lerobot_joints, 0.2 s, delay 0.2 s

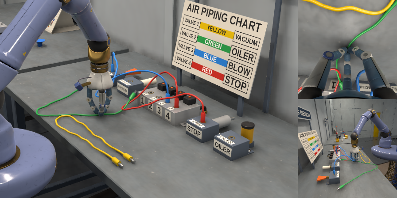R joints -33 40 20 99 -18 44 -33, 380 360 17, -1 0 -100, -9 100 1, 4, tips 0 -9 149, 9 5 149, -10 6 149. Torso joints 530. Base. Camera 273 -1147 714, 17 90 -40, 98 -18 1
{"j1.pos": -33.3, "j2.pos": 40.0, "j3.pos": 20.0, "j4.pos": 99.1, "j5.pos": -17.8, "j6.pos": 44.1, "j7.pos": -33.4, "grip.pos": 3, "thumb_x.pos": 0.0, "thumb_y.pos": -8.6, "thumb_z.pos": 148.7, "index_x.pos": 8.8, "index_y.pos": 4.7, "index_z.pos": 148.7, "middle_x.pos": -10.1, "middle_y.pos": 5.7, "middle_z.pos": 148.7, "t1.pos": 530.1, "forward.pos": 0.0, "left.pos": 0.0, "turn_left.pos": 0.0}

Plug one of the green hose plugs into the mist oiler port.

{"j1.pos": -33.1, "j2.pos": 39.4, "j3.pos": 20.3, "j4.pos": 99.1, "j5.pos": -17.5, "j6.pos": 44.9, "j7.pos": -33.5, "grip.pos": 38, "thumb_x.pos": 0.0, "thumb_y.pos": 29.6, "thumb_z.pos": 119.4, "index_x.pos": -33.6, "index_y.pos": -19.8, "index_z.pos": 104.3, "middle_x.pos": 32.5, "middle_y.pos": -18.6, "middle_z.pos": 104.3, "t1.pos": 529.8, "forward.pos": 0.0, "left.pos": 0.0, "turn_left.pos": 0.0}
